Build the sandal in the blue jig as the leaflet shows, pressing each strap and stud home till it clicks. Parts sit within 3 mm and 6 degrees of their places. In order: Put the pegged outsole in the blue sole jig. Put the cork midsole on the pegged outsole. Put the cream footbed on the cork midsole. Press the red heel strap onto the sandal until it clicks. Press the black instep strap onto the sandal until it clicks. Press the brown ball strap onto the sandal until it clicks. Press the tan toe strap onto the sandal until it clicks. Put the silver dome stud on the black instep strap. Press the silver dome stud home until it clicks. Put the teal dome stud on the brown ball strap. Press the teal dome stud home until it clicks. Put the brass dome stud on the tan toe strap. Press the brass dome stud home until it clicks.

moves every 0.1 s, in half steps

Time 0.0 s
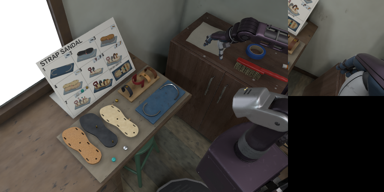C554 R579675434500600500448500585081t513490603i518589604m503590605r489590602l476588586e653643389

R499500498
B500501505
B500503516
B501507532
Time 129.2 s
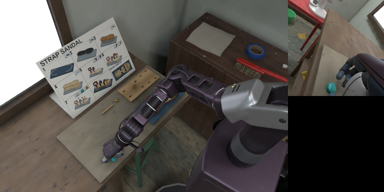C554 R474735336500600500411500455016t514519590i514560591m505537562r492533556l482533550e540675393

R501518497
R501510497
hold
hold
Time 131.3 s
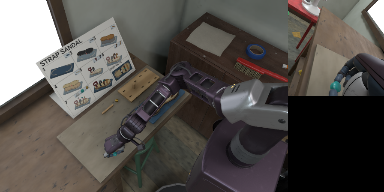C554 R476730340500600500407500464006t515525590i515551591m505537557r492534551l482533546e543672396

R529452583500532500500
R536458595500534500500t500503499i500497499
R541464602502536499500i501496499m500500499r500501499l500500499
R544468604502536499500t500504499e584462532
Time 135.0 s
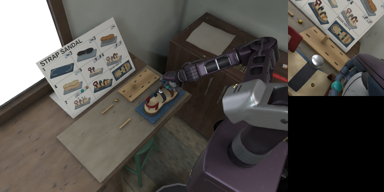C554 R533720417500600500426500567005t514526590i515551591m506537556r492535550l482534545e610644401

hold
Rt501503499i500497499
hold
hold
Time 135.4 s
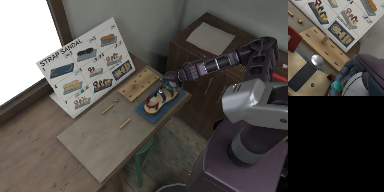C554 R533720417500600500426500567005t515526590i515550591m506537557r492535550l482533546e610644401

Rm500500499l500500499
Rt500501500i500499500m500500499
Rt500499500i500501500m500500501l500500501
Rt500497500i500503500m500500501l500500501
Rt500495500i500505500
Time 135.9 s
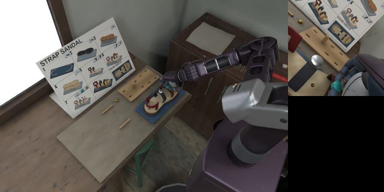C554 R533720417500600500426500567006t515525590i515551591m506537557r492535550l482533546e610644401

Rt499495501i499504500
Rt500498500i499504500m500500501r500500501
Ri499503500m500500502r500500502l500500501
hold
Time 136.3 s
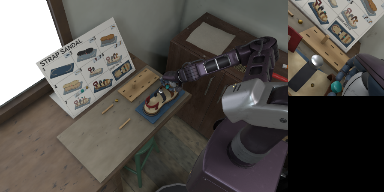C554 R533720417500600500426500567014t514520591i514556591m506537558r492535551l482533546e610644401

R499494498t500501500m500500503r500500502l501499502
R499486498l501499502
R497480499m500500502r500500502l500500501
R494478502m500500502l500500501
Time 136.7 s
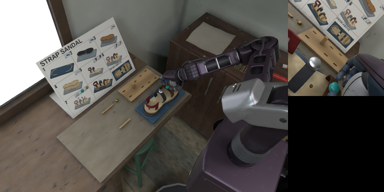C554 R533718417500600500426500567013t514521591i514557591m506537561r492535553l482533549e611644401

R490484506l500500501
R486492511r500499501
R487498513
R489500509
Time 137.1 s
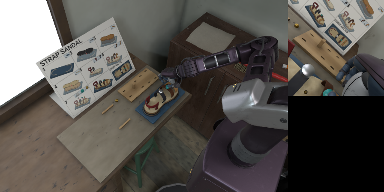C554 R531716419500600500426500567013t514521591i514557591m506537562r492534555l482533550e610644401

R493504504r500499501
R497508499
R499512498
R499514498
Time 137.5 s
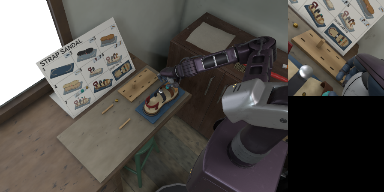C554 R530717420500600500426500567013t514522590i514557591m506537562r492534556l482533550e609645402

R499518498
R498520501
R498520501t500498503
hold
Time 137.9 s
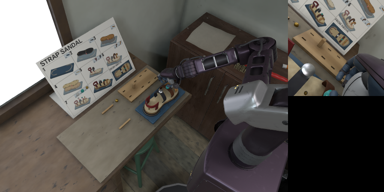C554 R530718420499600500426500567011t514523588i514557591m506537562r492533556l482533550e609645402

Rt501497504
hold
Rt501496504
R497514502t501494505i500501500
R497506502t501494506
R498498501t501494506
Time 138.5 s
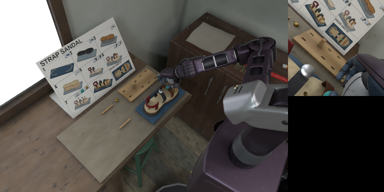C554 R530717420500600500425500567014t514521589i514558591m506537562r492533556l482533550e609645402

R497488499
R491482496500498500500t501495504
R469486491500492500500t500496502
R445494487500484500500t500501498
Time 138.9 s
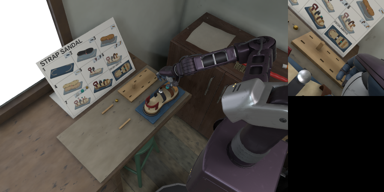C554 R528715420500600500424500565019t515516594i514558591m506537562r492533556l482533550e608645402

R424508484502478499500t499503497
R411516483502476499500t499503497
R403520481500474500500
R397522480500472500500t500501499
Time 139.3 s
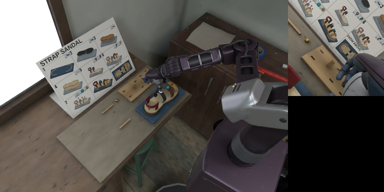C554 R511717417501600500415501552016t514519591i514558591m506537562r492533556l482533550e595652406

R399522478501472502500
R399524478501472502500e410526507
R399526478501472502500
R402526479500472500500
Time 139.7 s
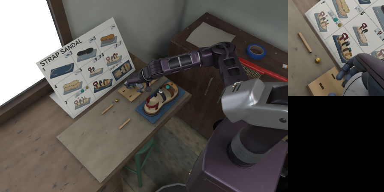C554 R491722413501600500406501535015t514520590i514558591m506537562r492533556l482533550e577658408

R413530482500474500500
R426534483501478502500
R443536488501482502500
R460534490501486502500
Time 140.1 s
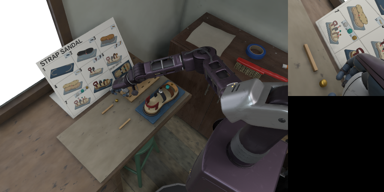C554 R476729411501600500402501519015t514520590i514558591m506537562r492533556l482533550e561662406

R478530495501490502500
R490524495501492502500
hold
R501504497
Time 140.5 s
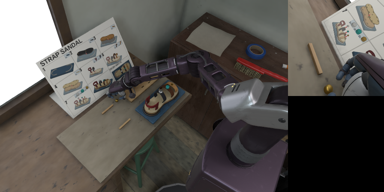C554 R473734410500600500401500513015t514520590i514558591m506537562r492533556l482533550e557665404

hold
hold
R500512496
R501524494
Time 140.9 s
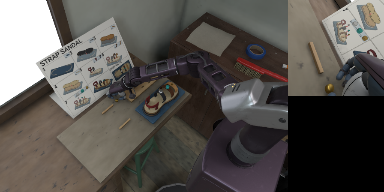C554 R473736410500600500401500514015t514520590i514558591m506537562r492533556l482533550e557666404

R501526494
R501518497
hold
R501502497
Ri500501501
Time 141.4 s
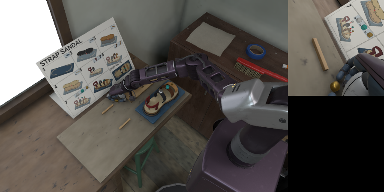C554 R473739410500600500401500514015t514520590i514558591m506537562r492533556l482533550e556668403

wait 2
Rt500505500i500496501
hold
Ri500496500
Ri501495500
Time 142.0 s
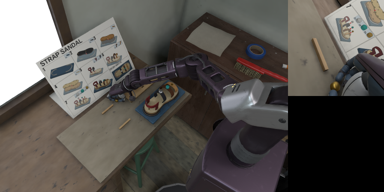C554 R472739410500600500401500514008t514524590i515554591m506537562r492533556l482533550e556668403

Rt500502500
Rt500498500i500496501
Rt500496500i500496501
Rt501500500i500499500
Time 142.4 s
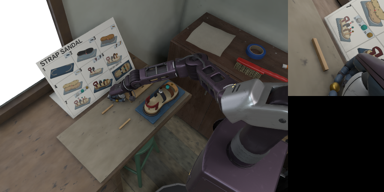C554 R472739410500600500401500514008t514522590i515549591m506537562r492533556l482533550e556668403

Rt501505499i501498499m500500498r500500498l500500499
Rt501507498i501497498m500500497l501500498
R501496497r500500497
R501486497i500496499m500500497l501501498
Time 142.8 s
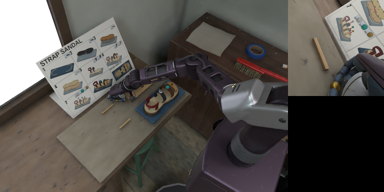C554 R473739410500600500401500514004t515526590i516549591m506537560r492533553l483533548e557668403

R506470498500504500500r500500498l501500498
R515454502500508500500m500500497r500500498l500500498
R535444506502514499500t500503499r500500498l500500498
R556442510500518500500m500500497r500500498e563464522
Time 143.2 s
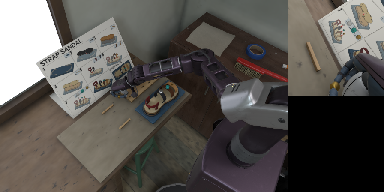C554 R477730411500600500402500520004t515526590i515549591m506537556r492533551l482533545e561664405

R575444514500522500500r500501498l500501499
R594448519499524498500t500504499i501496498l500501499
R604454519499524498500m500501498r500501498l500501499
R611462522499524498500t500505499i501494498l500501499
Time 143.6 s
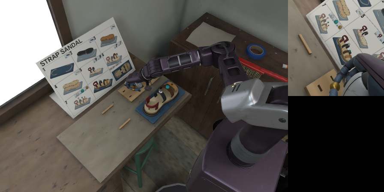C554 R496720415500600500407500536005t514526590i516549591m506537554r492534549l482534544e579657408

R613468521499524498500l500501499
R613470521500526500500t501505498r499501499
R614472523500526500500
R614474523499526498500
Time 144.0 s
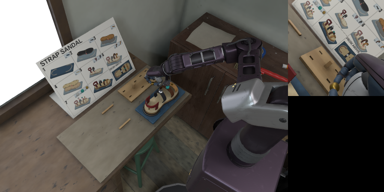C554 R515715419500600500413500550005t514526591i515549592m506538553r491535548l482535543e599649405

R608484522499524498500
R597496519499522498500
R578510515499518498500t501505498i501496497r500501499
R557522512500514500500t501504499i501497498r500501500
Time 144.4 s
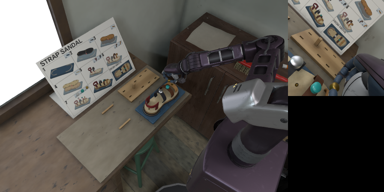C554 R535713423500600500422500562005t514526591i515549592m506538553r491536547l482535543e613641399

R536530508500510500500t500503499m500500501r500500501l500499501
R518528503500508500500i500497499m500499502r500499502
R506520498m500499503r500499502l500499502
R499510498
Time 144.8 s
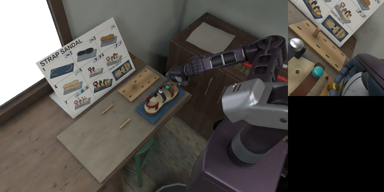C554 R540719424500600500425500567005t514525591i515549592m506537555r491535549l482534545e615641398

hold
R499500498
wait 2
R496500500
R494504502
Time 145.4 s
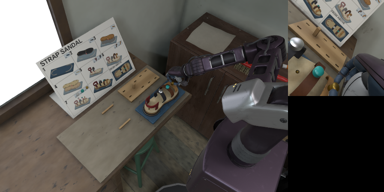C554 R540719424500600500425500567005t514525591i515549592m506537556r491535550l482534545e615641399

R496508500
R497510499
R499512498
R499512498
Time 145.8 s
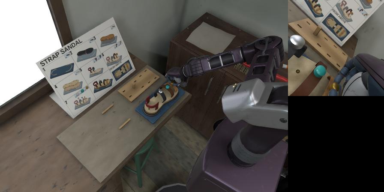C554 R539721424500600500425500567005t514525591i515549592m506537556r491535550l482534545e613642399

R499512498
R499508498
R499498498
hold
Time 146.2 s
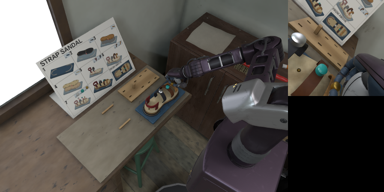C554 R539722424500600500425500567004t514526590i515549591m506537556r491535550l482534545e613642400

hold
hold
hold
hold
Ri501498499
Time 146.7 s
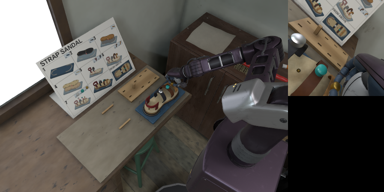C554 R539722424500600500425500567005t514526591i515549591m506537556r491535550l482534545e613642399

Rt500501500i500499500
Rt500499500i500501500
Rt500496500i499503500
Rt499494501i499505500
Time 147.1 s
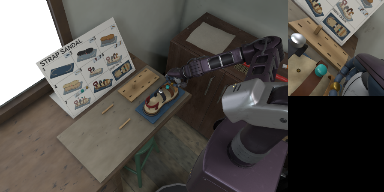C554 R539722424500600500425500567006t514525591i515550592m506537556r491535550l482534545e613642399

Rt500494500i499508500m500500503r500500502l500500501
Rt500499500m500500504l500500502
Rm500500505l500500502
R499498498i500501500r500500502
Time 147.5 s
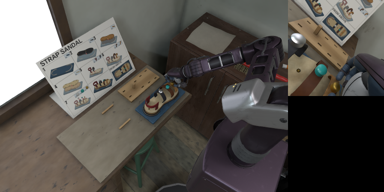C554 R539722424500600500425500567015t514520591i514558592m506537560r491535552l481534547e613642399

R499492498l500500501
R499484498r500500502l500500501
R497480499r500500502l501500501
R494480502l501500501
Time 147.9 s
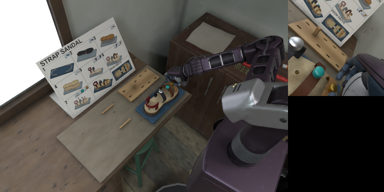C554 R539720424500600500425500567014t514521591i514558592m506537562r491535553l481534548e614641399

R490488506m500500501
R485494510r500499501l500500501
R485500510
R490502506l500499501
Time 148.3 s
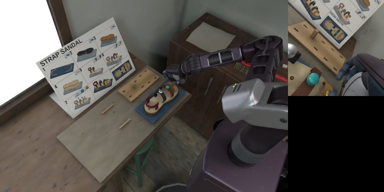C554 R537718426500600499425500567014t514521591i514558592m506537563r492534555l482534549e613642400

R495506503
R497508499
R499512498
R499514498
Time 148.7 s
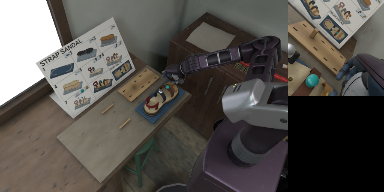C554 R536719427500600500425500567014t513521590i514558592m506537563r492534555l482533550e612643400

R499518498
R499520498t501500501
hold
R498516501t502499503
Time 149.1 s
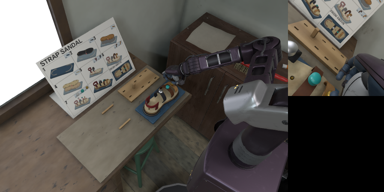C554 R537720426500600500425500567012t513523588i514558592m506537563r492534555l482533550e612643400

Rt502498504
hold
Rt503497505
R497510502t500484506i498512500
R497504502t501476510i499517506
R497494499t501473509
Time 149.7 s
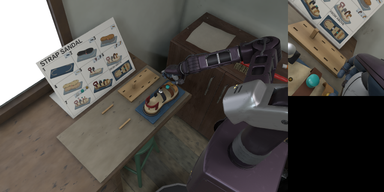C554 R536719427500600500425500566022t513518591i513568594m506537563r492534555l482533550e611643400

R504486495t501473506i500507504
R507474496t501475503
R502450499t500497500
R497430499t499508500
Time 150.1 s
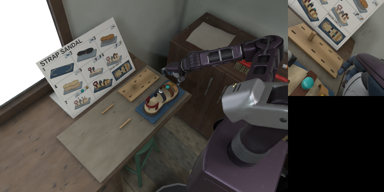C554 R537715427500600499425501567051t514492598i513575598m506537563r492534555l482533550e614641399

R498414501t499510500
R499408510
R502416518
R502436529
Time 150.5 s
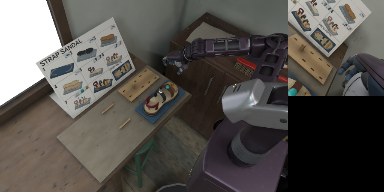C554 R537697429500600500426500567041t513503598i513575598m506537563r492534555l482533550e618637397

R503464538
R501486539
R501498532
R500500519
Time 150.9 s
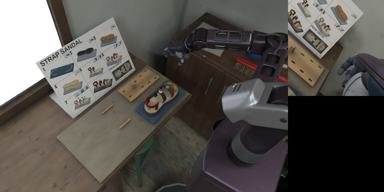C554 R538692436500600499425500567041t513503598i513575598m506537563r492534555l482533550e617637397

hold
hold
hold
hold
